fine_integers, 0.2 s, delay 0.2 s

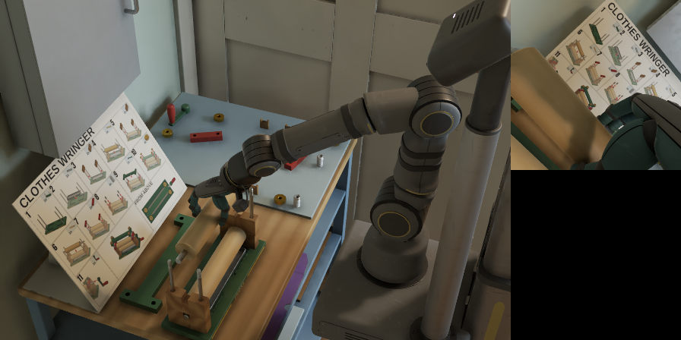R 412 136 198, 1 0 -100, 100 -1 1, 35, tips 13 15 104, 17 62 105, 3 63 105. Base. Camera -86 1102 1249, 29 -70 -65, -93 -38 -1
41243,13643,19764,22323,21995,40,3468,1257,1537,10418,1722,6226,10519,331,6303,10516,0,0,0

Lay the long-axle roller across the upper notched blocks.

40622,14368,13979,22424,21950,84,2012,1383,3580,9925,1689,4847,10218,356,5519,10299,1,6,0
